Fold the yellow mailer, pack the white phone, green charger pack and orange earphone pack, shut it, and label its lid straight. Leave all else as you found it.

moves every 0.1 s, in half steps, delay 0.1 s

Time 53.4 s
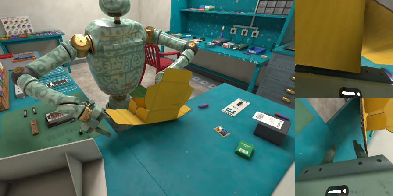C532 R464625388576564507561425525055e359576418 L533639433526565429575533557002e568571514

R532500511512484484500e526524489 L498510497519498473500
R533504509498478489500 L497510495524500465500
R536500509481476495500 L497510495523500464500
R542488513475476496500 L498510497514500473500
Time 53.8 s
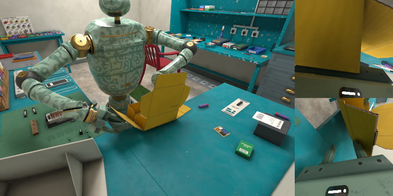C532 R471625391579558519550420532055e366581416 L532639433538569438579511561002e562569504

R548478519475476496500 L502510499508500486500
R554482522473478497500
R555490523471480498500 L504510500501500495500
R552506523468488505500
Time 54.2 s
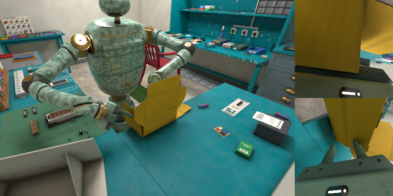C532 R482621395578560521540428556055e374584413 L532639432543569442579502561002e561569502

R547520521467498510500
R536530518468508516500
R525536515470516520500 L502510499
R514534508469520518500 Le495502496
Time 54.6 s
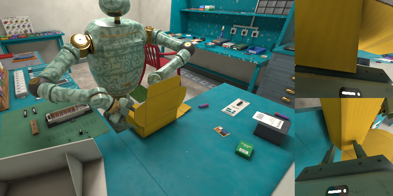C532 R491626399572570504546448572055e380585410 L532639432544569443579500561002e560568501

R504530502469522518500
R495528499468522516500
R492524498467522515500
R490520494469524514500
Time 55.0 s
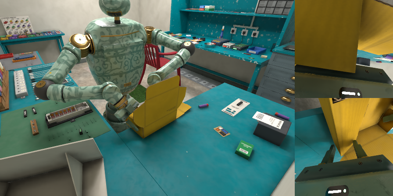C532 R492631400562575476562472573056e385590411 L532639432544569443579500561002e560567501

R485520495470526515500
R483516494471526517500
R483512494473524518500
R488508495484516512500
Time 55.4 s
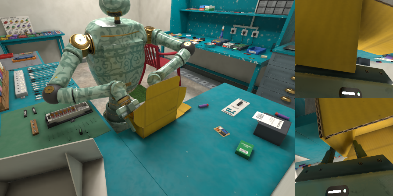C532 R489634399548571449577494564056e392597413 L532639432544569443580500561002e560567501

hold
R496504498
hold
hold
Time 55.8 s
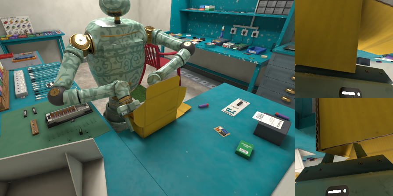C532 R488634399543570443580499560056e393598414 L532639432544569443580500561002e560567501

hold
R494504497501500502460
R492504493501500502460
R494502494498500501460
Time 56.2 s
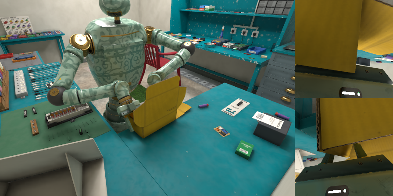C532 R488635399544571444580498560030e392598414 L531639432543569442580501560002e560568501

R491502489498502504490
R492504491499504505490
R494504494499504505492
R494504494496504505493
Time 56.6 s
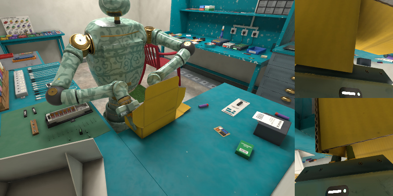C532 R487634399545570445579497561012e391597414 L531639432542570442580501560002e560567501

R498504497499504505495
R498504497500504504495
R498504497499504503495
hold
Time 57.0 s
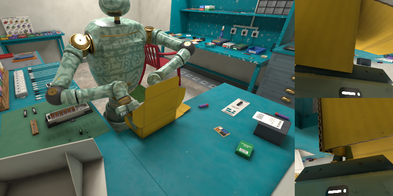C532 R487634398545570445579499562009e391597414 L531639432542570442580501560002e560567501

hold
R498512497497506506508
R498520497493506511500
R497528495491506517500
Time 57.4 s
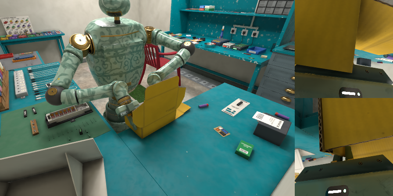C532 R487635398544570443579501562010e392598414 L531639432542570442580501560002e560567501

R495530496489504518508
R495534496488506519500
R495532496489506518508
R496534498492506514500
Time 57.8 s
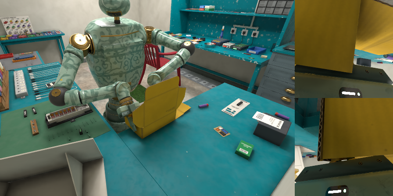C532 R486636398537570439578512561016e396599414 L531639432542570442580501560002e560567501

R498530497493506508508
hold
R498526497495504503508
hold
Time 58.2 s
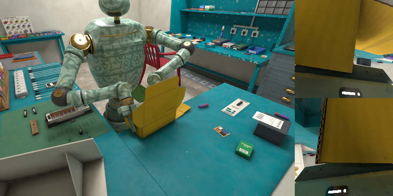C532 R486637398535570438578515561018e396600415 L531639432543569442580501560002e560568501

hold
R500526496
R500528496
hold
hold
R500528496
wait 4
R499524498505506501500
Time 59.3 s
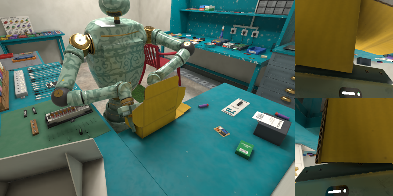C532 R486637398534571438578516561018e397600415 L531639432543569442580501560002e560568501

R498520501517506502500
R498512501522506501500
R499502503524504502508
R499494505527502503508
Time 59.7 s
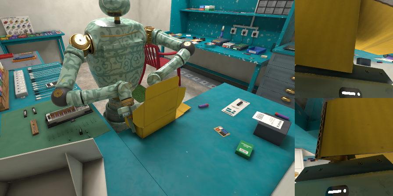C532 R486639399532579448579508560016e397598414 L531639432543570442580501560002e560568501

R498490508526502501508
R499494505516502500500
hold
R500500500
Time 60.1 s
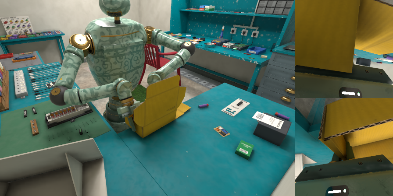C532 R485638400530586460580500560014e397596412 L531639432543569441580502560002e560568501

hold
R500500500 L500500500500500500500
hold
hold
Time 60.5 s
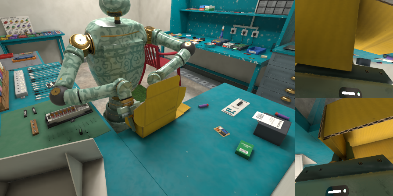C532 R485638400530586460580500560014e397596412 L531639432542569442580502560002e560568501

hold
hold
R500504500500500500486 L494498510504500500540
R500506500 L484494516506500499540
L472494504504498500540
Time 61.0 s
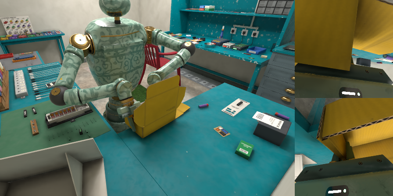C532 R486638400531587460580499560010e396597413 L530638433542570443580501560023e560567501

L462498487505498501517
L456500477e467500466
L458496480505500504500e470494469
R499500498 L476472495516500512500
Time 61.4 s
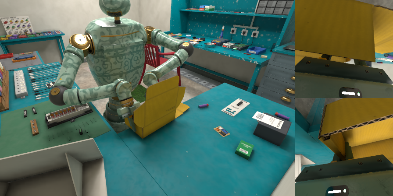C532 R485638400532586461578499562010e396596413 L523638430542572445580499560055e554567495

L495446512525500520500
L507430519528500525500
L512428525527500526500
R498500501502500496500 L524432542516500532500
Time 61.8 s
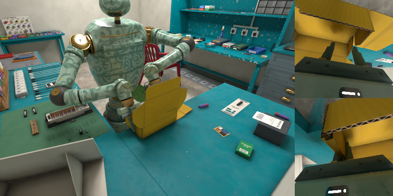C532 R485638400530586460580500560009e396597413 L522626433530587460580501560055e560555500

R498498501505500493500 L538438557508500537500
R500496500506500490500 L551442568501500541500
R499498498506500490500 L553444571497500543500
R497500499507500489500 L556450572496498541500
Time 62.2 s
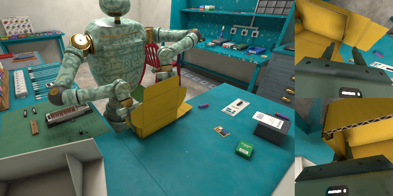C532 R485638400535586463580493560009e393597413 L531612445503593464577521560055e575552525

R496500500509500488500 L559458574494494538500
R496498498511500487500 L565474573491488533500
R497498499512500484500 L573492571490482527500
R496500498512500481500 L580510569487476521500
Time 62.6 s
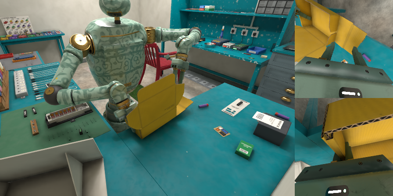C532 R485638399543585470579481559009e387596414 L544605461481589457564544563055e579556556

R496500498512500481500 L575518561488476516500
R496500498509500488500 L547514537493484508500
hold
R498500501
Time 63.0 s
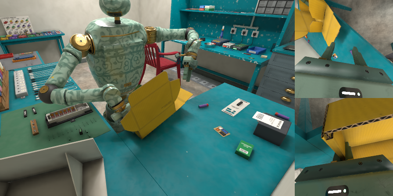C532 R484638399552582476576469557009e383595415 L557607472479583448550554567055e577558572

hold
hold
hold
L498500501
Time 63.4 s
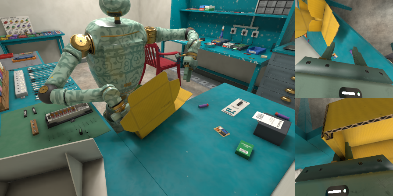C532 R484639399552582476576469557009e382595415 L556608472479583449550554568055e577558571

R501498502 L498500504
hold
hold
hold
R498500501501500497500 L516534484491500505500
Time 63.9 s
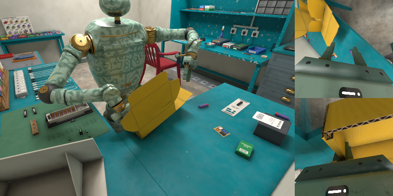C532 R484638399552582476576469557009e383595415 L556608472480583449550554568055e577558572

L532568468483500507500
R500498500502500496500 L536578463479500508500
R499498498502500496500 L526574462479498508500
L497558455484498505500e503528466
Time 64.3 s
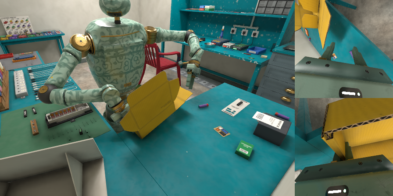C532 R484638399553581477575467557009e381595415 L562622465475575439547564561055e577566569

L469542451488498503500e504522456
L453530451490496503500
L450520453491496505500
R501498502 L455500459490500506500
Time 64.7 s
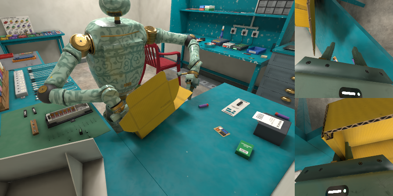C532 R484639399554581477575466557009e381595415 L555631455474569433543571556055e578571559

R501498502498500501500 L462484466488502507500
R501498502498500504500 L466474473489504509500
R502498503493500508500 L470476476490506510500
R503500505484500523500 L473490474491514508500
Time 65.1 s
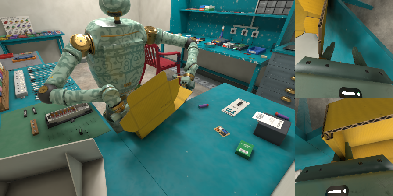C532 R484639399552582476576469557009e383596415 L547627447468562428540577549055e578573555

R506500506474500536500 L478502471492522502500
R507498505475500533500 L480498470491524492500
R504498502482498524500 L476484467489522481500
R499498503490498515500 L467476463489522477500e500488456
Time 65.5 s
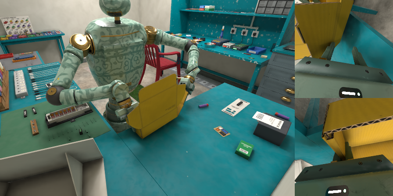C532 R486638400534586462580494559009e395597413 L543627441458558430548579537055e577576547

L465476460489520477500e498488453
L464484458489520474500e495494447
L462492458490520471500e491494445
L464508461496510470500e489490442
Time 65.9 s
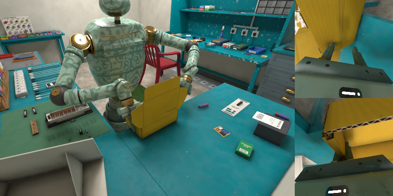C532 R485638400531586460580499560009e396597413 L535623432459561432568570521055e576574536

L465522467503496466500e486492441
L473532477507486464500
L482532485508482465500
L493530495507480468500
